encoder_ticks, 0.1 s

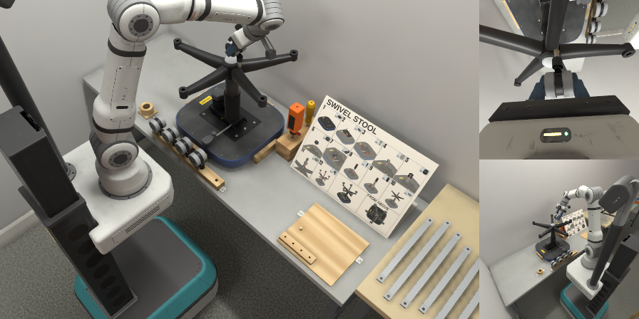R joints 17 14 99 34 81 65, 527 -11 1113, -1 58 -82, -100 1 2, 47. Torso joints 454. Base. Camera -239 -814 1965, 43 44 -79, 72 -70 0
2236,2208,3171,2434,2969,2785,47,454,0,0,2048

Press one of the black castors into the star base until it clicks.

2187,2291,3032,2446,2983,2856,37,454,0,0,2048
